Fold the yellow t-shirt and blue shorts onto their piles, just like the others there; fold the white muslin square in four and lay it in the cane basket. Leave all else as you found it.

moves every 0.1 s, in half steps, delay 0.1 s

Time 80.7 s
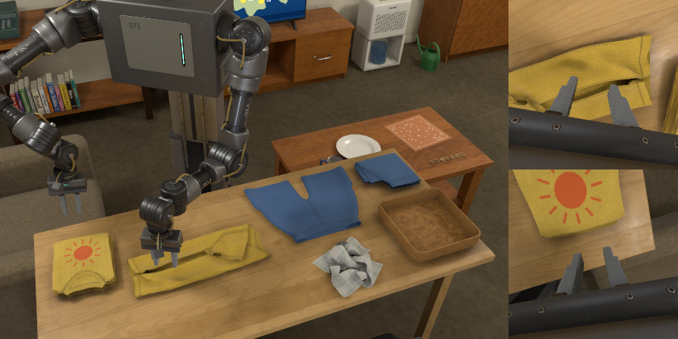C541 R354788537498598480404493474030e302687561 L433797493500600500401500514046e479747556

Le495500507
hold
hold
Le490500503
hold
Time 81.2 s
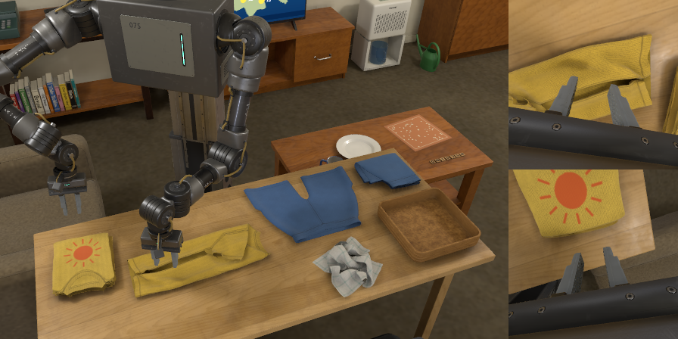C541 R354788537498598480404493474030e302687561 L433798493500600500401500514046e478747557

Le484496498
hold
L498500500500502500500e485494492
L490500501500508500500e485494490
L482500501500514500500
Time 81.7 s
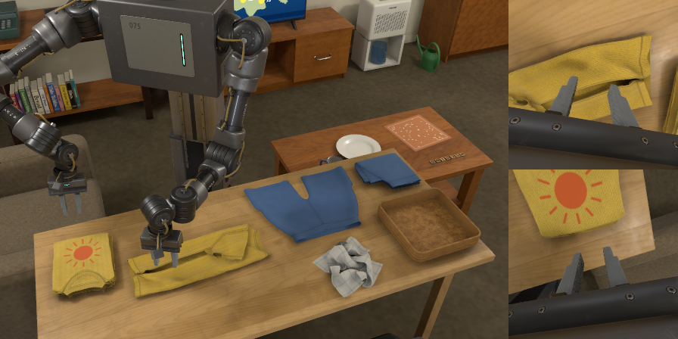C541 R354788537498598480404493474030e302687561 L433798493500600500401500514046e475746556

L478500501500520500500
L476500501500522500500
L474500500502524500500
L473502502502524500500
L471502502500526500500
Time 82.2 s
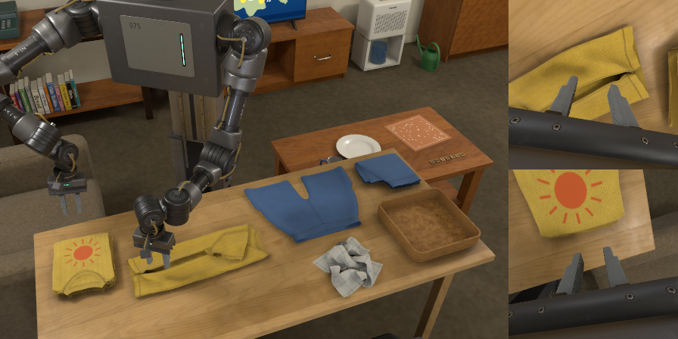C541 R354788537498598480404493474030e302687561 L427798493500600500405500532046e472745553

L471502502500528500500
L471502502500530500500
L471502502500530502500
L472502500500530502500
L474504500500530500500
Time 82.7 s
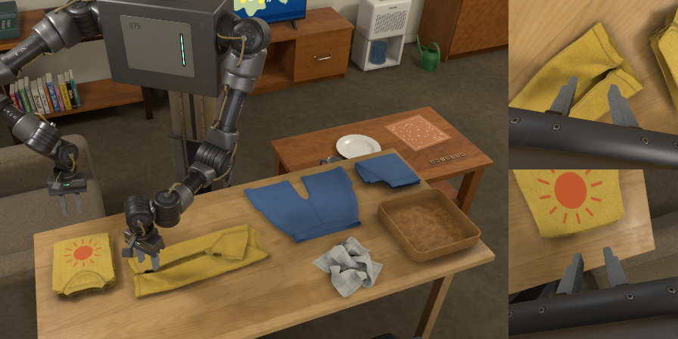C541 R354788537498598480404493474030e302687561 L420799494500600500416500555046e469742549

L476506501500532500500
L478508501500532500500
L478508499500530500500
L480510499500530500500
L482512499500528500500
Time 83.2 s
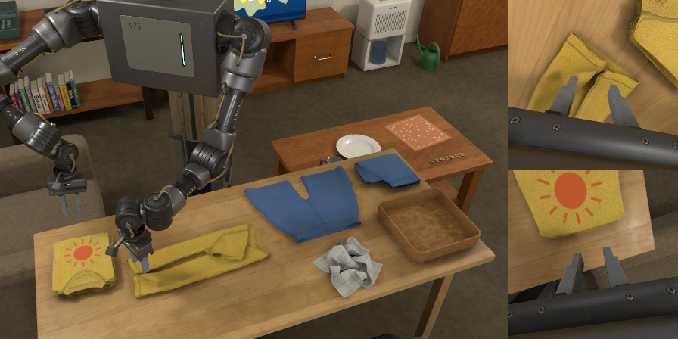C541 R354788537498598480404493474030e302687561 L413800494501600500435501576046e467739544

L482514499500528500500
L484514500500526502500
L486514500500526502500
L488512500500524500500
L488512500500520500500
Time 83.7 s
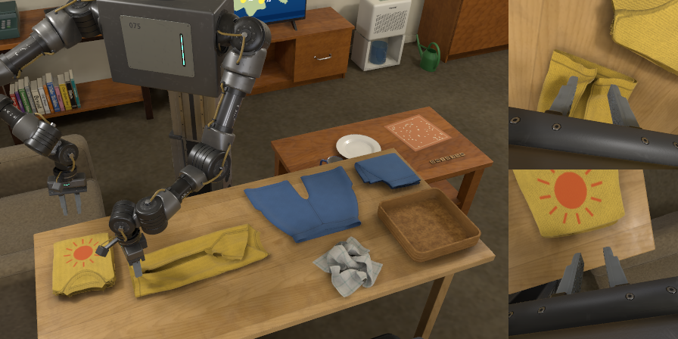C541 R354788537498598480404493474030e302687561 L409804493500600499455501589046e466736538

L490512501502518500500
L492510499500516500500
L496504499500510500500
hold
hold
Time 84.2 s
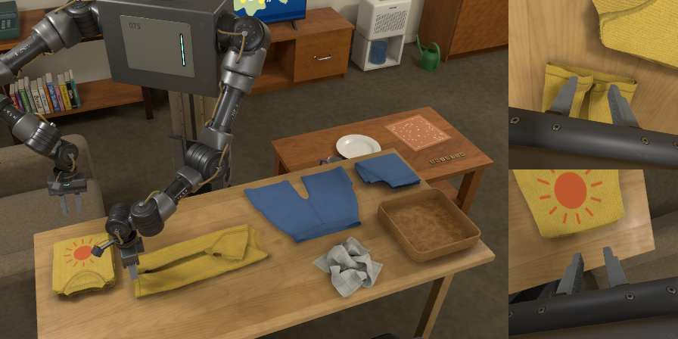C541 R354788537498598480404493474030e302687561 L407806493501600500466500594046e464733535

hold
L500506502
L502514502
L504518503
L504518501500500502500
L504518503
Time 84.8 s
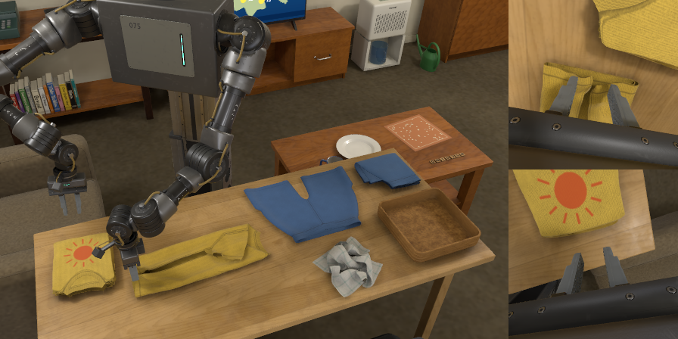C541 R354788537498598480404493474030e302687561 L408808494500600500466500594046e465733535

L504516503
L502510502
hold
hold
hold
L500502500
